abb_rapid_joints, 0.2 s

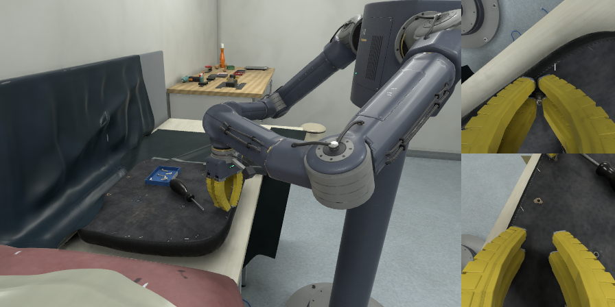R joints 36 30 -53 101 -121 71 -65, 521 3 95, 1 77 -64, 100 1 2, 31. L joints 57 39 -73 104 -153 115 159, 534 217 89, -3 3 -100, 69 73 0, 3. Camera 548 957 563, -3 -92 -39, -100 3 1
T_ROB_R: MoveAbsJ [35.8,29.6,-53.0,100.8,-121.0,70.9,-65.3], vmax, fine, tool0;
T_ROB_R: g_MoveTo 30.8;
T_ROB_L: MoveAbsJ [56.7,39.3,-72.9,104.2,-153.0,115.1,159.2], vmax, fine, tool0;
T_ROB_L: g_MoveTo 3.0;

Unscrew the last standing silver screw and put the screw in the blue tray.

T_ROB_R: MoveAbsJ [35.6,29.4,-53.1,100.2,-120.8,70.9,-65.5], vmax, fine, tool0;
T_ROB_R: g_MoveTo 29.9;
T_ROB_L: MoveAbsJ [56.0,39.0,-72.2,103.6,-153.4,115.6,161.7], vmax, fine, tool0;
T_ROB_L: g_MoveTo 16.1;
